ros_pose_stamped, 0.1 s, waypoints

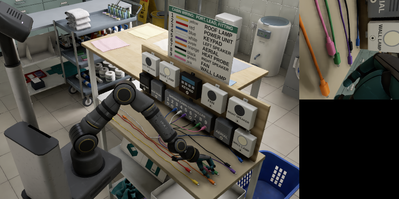R 341 -463 48, -18 -62 -77, 96 -27 0, 9, tips 13 24 105, 13 54 105, 6 36 63. Base. Camera -547 -762 1054, 68 48 -56, 57 -82 -1
pose: {position: {x: 0.3410, y: -0.4628, z: 0.0479}, orientation: {x: 0.749, y: 0.568, z: -0.273, w: 0.204}}
gripper: {position: 0.0088}
thumb: {thumb_x: 0.0129, thumb_y: 0.0240, thumb_z: 0.1046}
index: {index_x: 0.0130, index_y: 0.0545, index_z: 0.1053}
middle: {middle_x: 0.0055, middle_y: 0.0364, middle_z: 0.0626}
base: {forward: 0.0000, left: 0.0000, turn_left: 0.000}

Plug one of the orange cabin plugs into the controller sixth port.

pose: {position: {x: 0.3422, y: -0.4635, z: 0.0426}, orientation: {x: 0.747, y: 0.570, z: -0.275, w: 0.207}}
gripper: {position: 0.0086}
thumb: {thumb_x: 0.0127, thumb_y: 0.0241, thumb_z: 0.1046}
index: {index_x: 0.0129, index_y: 0.0542, index_z: 0.1052}
middle: {middle_x: 0.0055, middle_y: 0.0364, middle_z: 0.0618}
base: {forward: 0.0002, left: -0.0010, turn_left: 0.000}
